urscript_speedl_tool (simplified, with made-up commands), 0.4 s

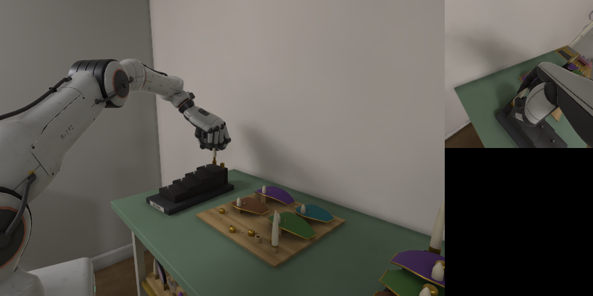R -34 237 997, 9 98 17, 92 -2 -39, 0, tips 24 52 154, 26 80 156, 9 64 89, -15 61 79, -31 60 72. Camera 379, 0 22 98, 100 1 0

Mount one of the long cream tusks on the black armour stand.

speedl(in_tool([-0.005, -0.001, 0.025, 0.00, 0.00, 0.00]), a=5)
rq_move(255)
set_thumb([0.000, 0.000, 0.000])
set_index([0.000, 0.000, 0.000])
set_middle([0.000, 0.000, 0.000])
set_ring([0.000, 0.000, 0.000])
set_little([0.000, 0.000, 0.000])
